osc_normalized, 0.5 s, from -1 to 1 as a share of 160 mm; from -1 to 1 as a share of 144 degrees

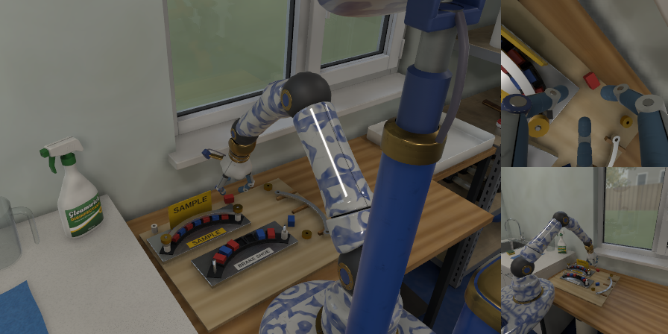R 664 -84 106, 36 -4 -93, 24 -96 13, 47, tips 0 -31 147, 27 16 147, -27 16 146. Base. Camera -281 491 905, 69 -47 -55, -56 -83 1

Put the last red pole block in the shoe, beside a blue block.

[0.096, -0.074, -0.117, -0.018, -0.023, -0.007, 0.34, 0.000, 0.000, 0.000, 0.000, 0.000, 0.000, 0.000, 0.000, 0.000, 0.000, 0.000, 0.000]
